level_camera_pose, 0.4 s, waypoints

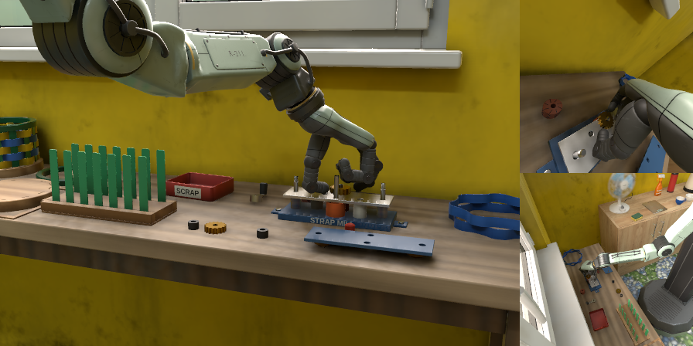R 141 264 953, 2 100 0, 98 -2 21, 27, tips 22 24 129, 22 88 130, 8 52 89, -13 48 79. Camera 304, 0 23 97, 100 0 0
R535566488502600500598498521027t500500500i500500500m500500500r500500500

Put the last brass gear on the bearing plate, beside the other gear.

R531559487502600501597498523027t500499500
